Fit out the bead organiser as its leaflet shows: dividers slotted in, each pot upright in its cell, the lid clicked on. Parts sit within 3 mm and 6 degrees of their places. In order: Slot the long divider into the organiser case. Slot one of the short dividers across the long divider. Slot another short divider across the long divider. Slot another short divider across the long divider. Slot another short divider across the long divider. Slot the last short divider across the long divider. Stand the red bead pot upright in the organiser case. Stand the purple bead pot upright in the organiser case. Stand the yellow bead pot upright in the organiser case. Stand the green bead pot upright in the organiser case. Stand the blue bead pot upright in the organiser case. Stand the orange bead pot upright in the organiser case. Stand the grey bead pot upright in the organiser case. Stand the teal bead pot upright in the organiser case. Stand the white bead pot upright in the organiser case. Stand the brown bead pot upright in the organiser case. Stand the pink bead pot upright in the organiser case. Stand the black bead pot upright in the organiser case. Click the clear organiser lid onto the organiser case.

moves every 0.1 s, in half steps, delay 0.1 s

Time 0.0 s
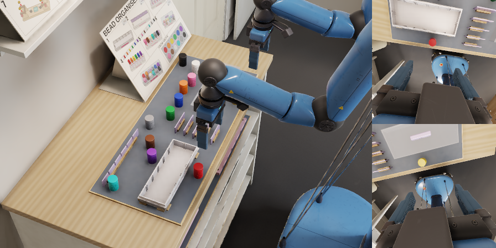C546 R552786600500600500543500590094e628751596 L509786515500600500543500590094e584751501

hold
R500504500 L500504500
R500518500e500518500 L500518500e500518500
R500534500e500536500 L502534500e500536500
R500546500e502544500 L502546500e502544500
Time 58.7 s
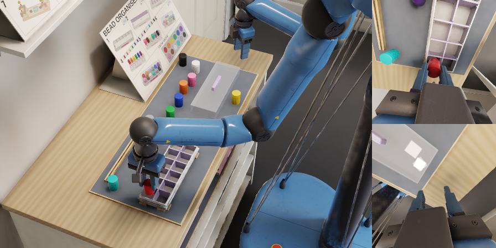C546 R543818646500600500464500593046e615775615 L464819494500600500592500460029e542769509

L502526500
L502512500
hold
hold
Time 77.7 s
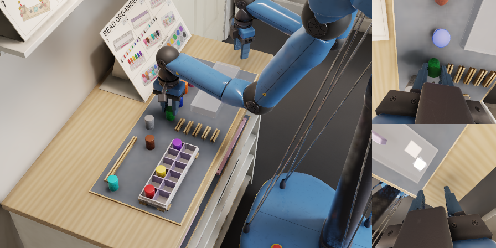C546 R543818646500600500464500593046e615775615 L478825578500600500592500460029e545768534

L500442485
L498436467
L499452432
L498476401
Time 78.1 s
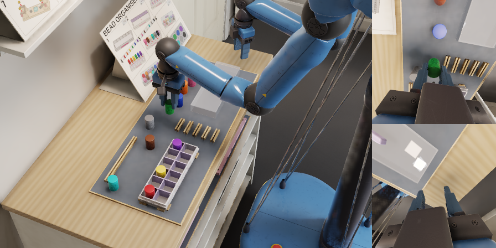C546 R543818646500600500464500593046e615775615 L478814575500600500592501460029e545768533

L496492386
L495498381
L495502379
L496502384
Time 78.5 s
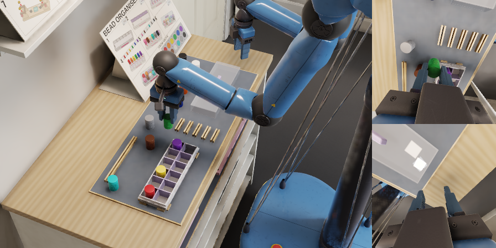C546 R543818646500600500464500593046e615775615 L477810551500600501592500460029e550771524

L496500394
L497502406
L497504429
L498504452
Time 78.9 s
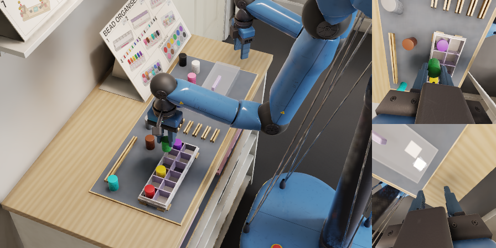C546 R543818646500600500464500593046e615775615 L476811528500600501592500460029e553772518

L500502477
L501502494
L500500500
hold
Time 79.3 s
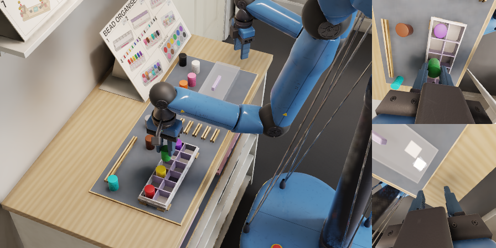C546 R543818646500600500464500593046e615775615 L476811521500600500592500460029e554773516

L500502500
L500520500
L500538500
L500546500
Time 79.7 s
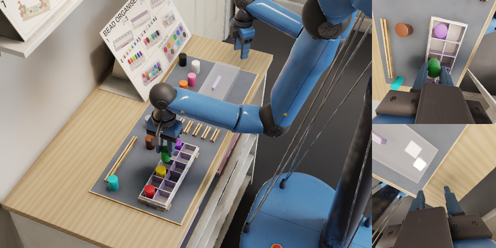C546 R543818646500600500464500593046e615775615 L476813521500600500592500460029e554773516

L500548500
L500538500
L500524500
L500512500
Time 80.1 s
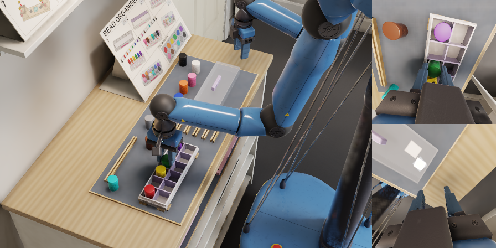C546 R543818646500600500464500593046e615775615 L476823521500600500592500460029e555773516

hold
hold
hold
L502502500500500500517
hold
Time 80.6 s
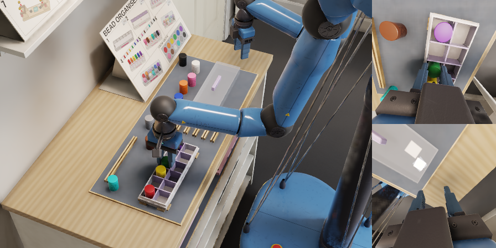C546 R543818646500600500464500593046e615775615 L476824521500600500592500460029e555773516

hold
hold
hold
hold
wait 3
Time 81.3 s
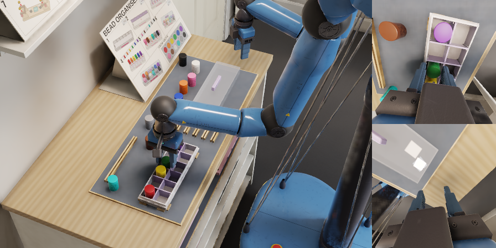C546 R543818646500600500464500593046e615775615 L476825522500600500592500460044e556773516

L500498498
L500488500
L500472500
L501466519
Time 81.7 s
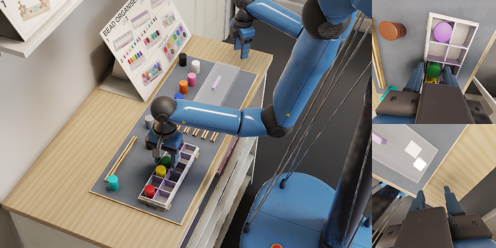C546 R543818646500600500464500593046e615775615 L476824521500600500592500460046e556773516

L506474549
L509484579
L513492602
L515496613
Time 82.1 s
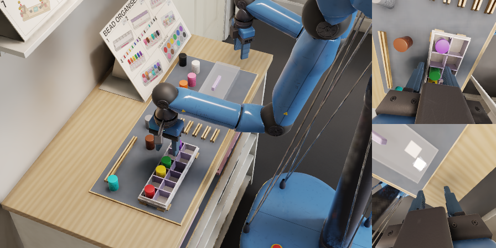C546 R543818646500600500464500593046e615775615 L477818531500600500592500460046e555773518

L514498615
L514500617
L514500615
L514498615
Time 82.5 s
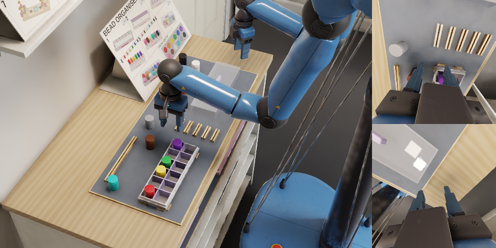C546 R543818646500600500464500593046e615775615 L481818557500600499592500460046e553772525

L514498617
L513500611
L512500598
L511502577
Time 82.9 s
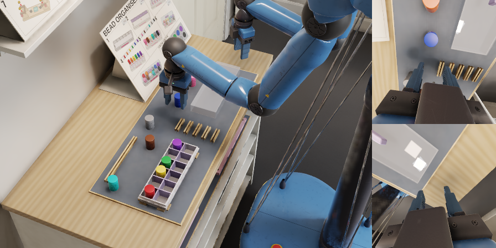C546 R543818646500600500464500593046e615775615 L484818582500600499592500460046e547769535

L508504551
L503504528
hold
hold
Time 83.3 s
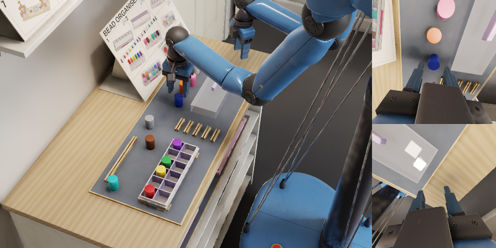C546 R543818646500600500464500593046e615775615 L485819594500600500592500460046e545766541

hold
L500500500
L500502500
L500508500
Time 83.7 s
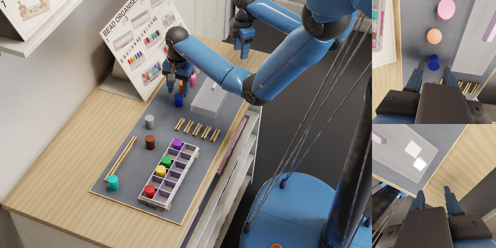C546 R543818646500600500464500593046e615775615 L485819594500600500592500460046e545766541

L500516500
L500520498
L500522498
L500520500
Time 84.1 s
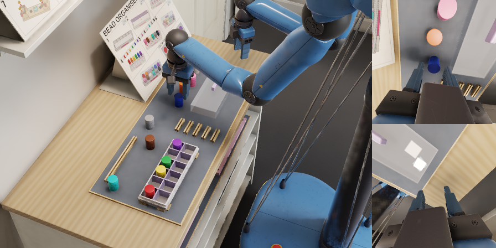C546 R543818646500600500464500593046e615775615 L485822594500600500592500460046e545766541

L500516500
L500508500
hold
hold
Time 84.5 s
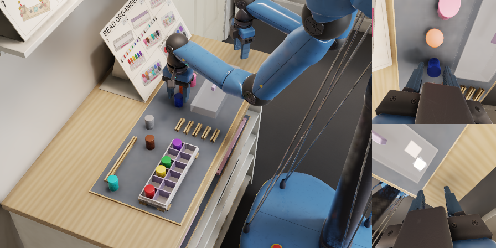C546 R543818646500600500464500593046e615775615 L485825594500600500592500460046e545766541

L500500500
L500500500500500500460
L500500500500500500460
L500500500500500500460
hold
L500498500500500500467
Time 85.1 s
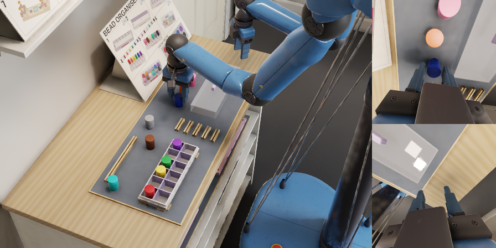C546 R543818646500600500464500593046e615775615 L485825594500600500592500460040e545766541

hold
L500496500
L500478500
L501456496
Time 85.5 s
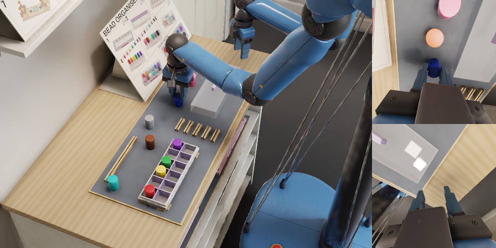C546 R543818646500600500464500593046e615775615 L485825594500600500592500460029e545766541

L499438479
L497434456
L493454420
L492480386
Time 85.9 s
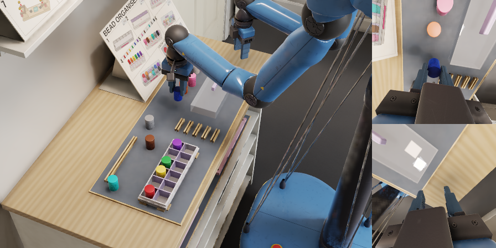C546 R543818646500600500464500593046e615775615 L485813590500600500592501460029e546767539

L491496372
L490500369
L489502371
L491502374
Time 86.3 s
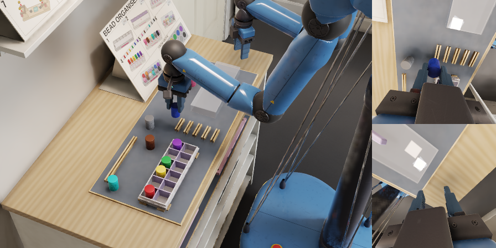C546 R543818646500600500464500593046e615775615 L483810563500600501592500460029e551771527

L491502380
L490502392
L493502420
L495504445
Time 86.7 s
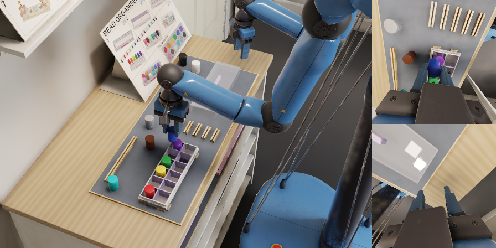C546 R543818646500600500464500593046e615775615 L481811538500600501592500460029e556773519

L499504473
hold
L500500500
hold
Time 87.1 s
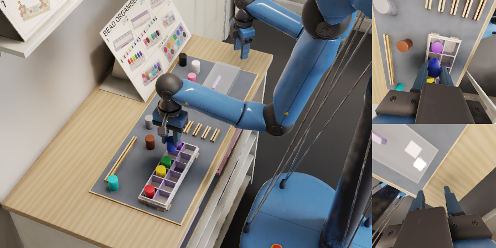C546 R543818646500600500464500593046e615775615 L480811531500600500592500460029e556773518

L500502498
L500518498
L500538498
L500548500
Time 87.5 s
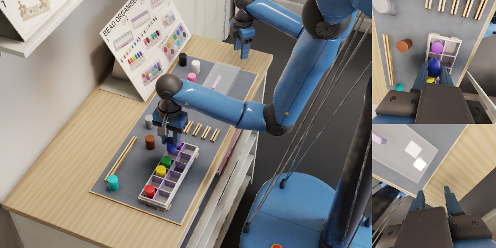C546 R543818646500600500464500593046e615775615 L480812530500600500592500460029e557773518

L500548500
L500536500
L502524500
L502512500
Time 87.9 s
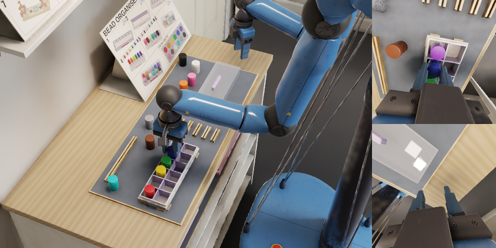C546 R543818646500600500464500593046e615775615 L480822530500600500592500460029e558773518

hold
hold
L500500500500500500517
hold
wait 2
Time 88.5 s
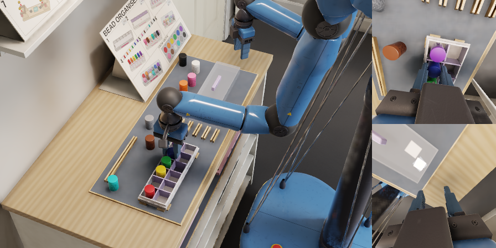C546 R543818646500600500464500593046e615775615 L480825530500600500592500460029e559774518

hold
hold
L500490500
L500470502
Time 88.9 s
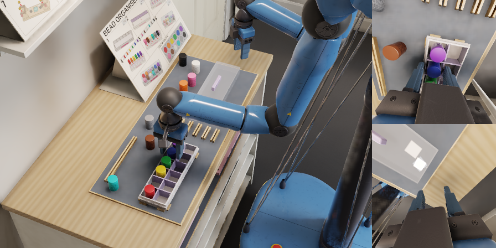C546 R543818646500600500464500593046e615775615 L480825530500600500592500460046e559774517

L502464523
L508472560
L511484594
L512494615
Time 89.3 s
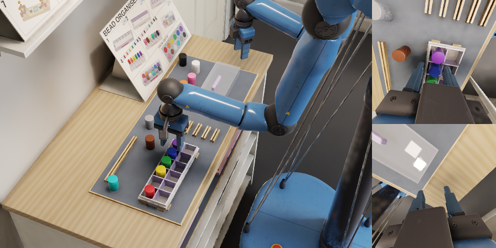C546 R543818646500600500464500593046e615775615 L481819537500600500592500460046e558773519

L515498621
L516500624
L514500625
L514498625
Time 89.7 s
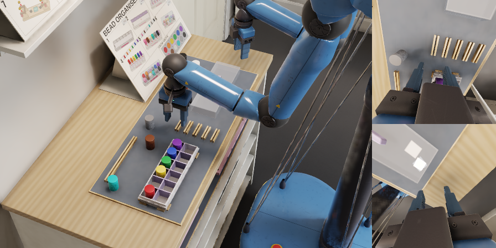C546 R543818646500600500464500593046e615775615 L484818563500600499592500460046e554772526

L514498625
L516500626
L515500619
L513498611
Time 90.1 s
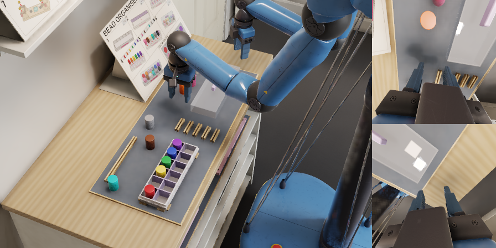C546 R543818646500600500464500593046e615775615 L487818590500600499592500460046e547768538

L509500589
L506504559
L505506530
L501502511
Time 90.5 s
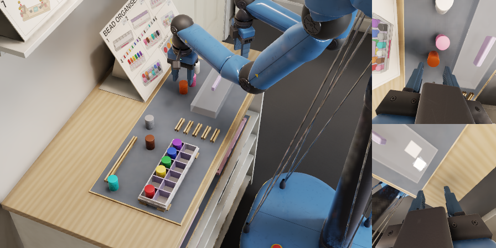C546 R543818646500600500464500593046e615775615 L489818610500600499592500460046e543762550

L500500502
hold
hold
L500508500
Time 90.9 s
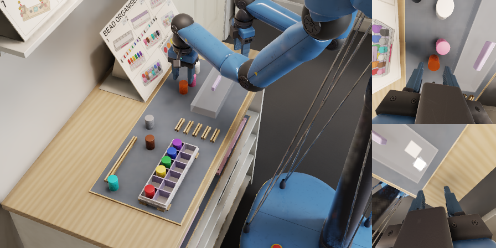C546 R543818646500600500464500593046e615775615 L490819611500600500592500460046e542761551

L500516500
L500520498
L500520498
L500520500
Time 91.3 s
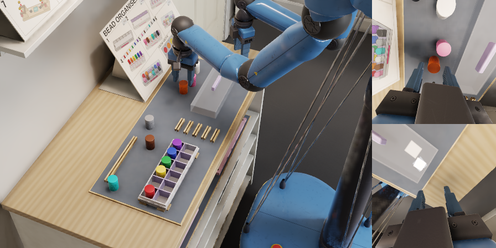C546 R543818646500600500464500593046e615775615 L490822611500600500592500460046e542761551

L500516500
L500510500
hold
hold
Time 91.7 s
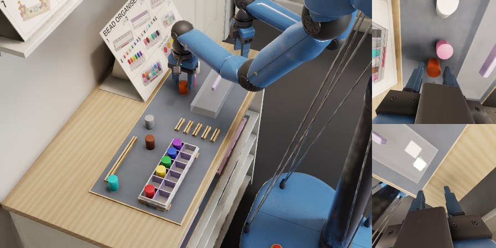C546 R543818646500600500464500593046e615775615 L490825611500600500592500460046e542761551

hold
hold
L500500500500500498460
L500500500500500498460
L500498500500500500460
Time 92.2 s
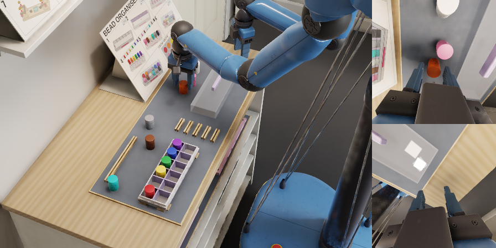C546 R543818646500600500464500593046e615775615 L489825611501600500592500460046e542761551

hold
L502500500500500500465
hold
L500496500
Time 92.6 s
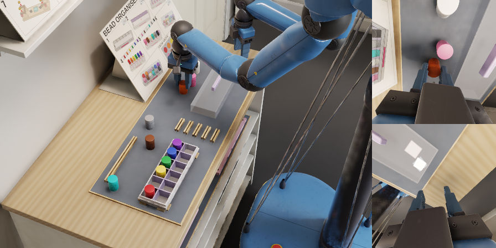C546 R543818646500600500464500593046e615775615 L489825611500600500592500460029e542761551

L500476500
L499454496
L496438476
L490434450
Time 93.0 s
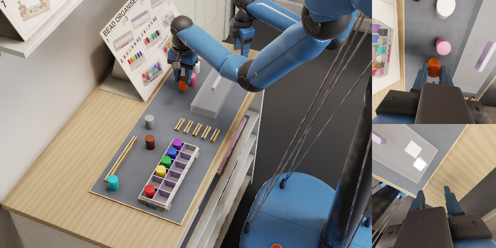C546 R543818646500600500464500593046e615775615 L489818610500600500592500460029e542761551

L483456413
L477482385
L475498372
L474502368
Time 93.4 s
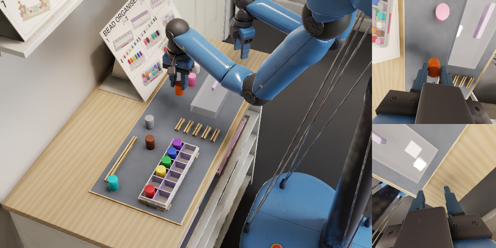C546 R543818646500600500464500593046e615775615 L485810590500600501592500460029e545766541

L476502368
L475502370
L475502370
L474502368
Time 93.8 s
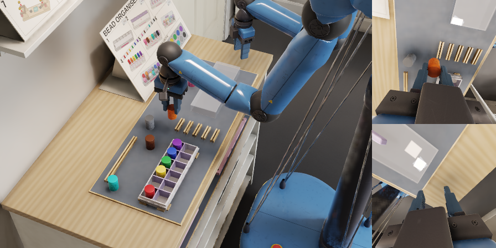C546 R543818646500600500464500593046e615775615 L480811562501600501592500460029e549770528

L474500368
L474502368
L473502369
L475500370
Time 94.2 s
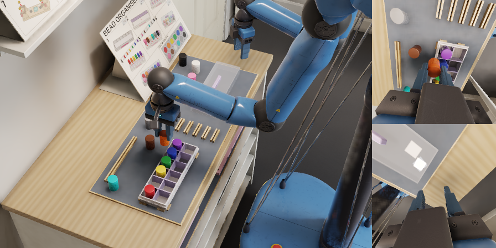C546 R543818646500600500464500593046e615775615 L474811533501600501592500460029e550772520

L477500379
L478502389
L482504415
L489504444
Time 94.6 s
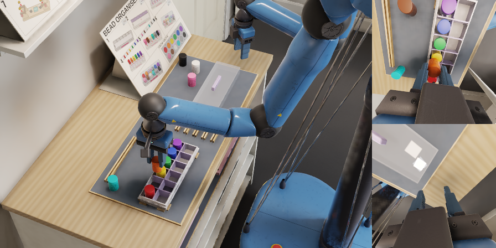C546 R543818646500600500464500593046e615775615 L469811508501600501592500460029e547771514

L495502472
hold
hold
L500500500
